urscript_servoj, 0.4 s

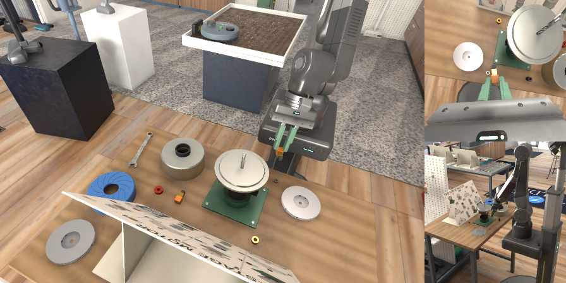R joints -9 10 140 -28 11 19, 337 -35 137, 36 -4 -93, 26 -96 14, 17. Torso joints 453. Base. Camera 870 -35 614, -67 -26 -69, -40 92 4
servoj([-0.1553, 0.1707, 2.4372, -0.4824, 0.1959, 0.3268])
rq_move(216)
set_torso([0.453])
set_base([0.000, 0.000, 0.0000])

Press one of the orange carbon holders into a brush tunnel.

servoj([-0.3599, 0.1774, 2.3652, -0.6612, 0.4291, 1.1160])
rq_move(255)
set_base([0.000, 0.000, 0.0001])
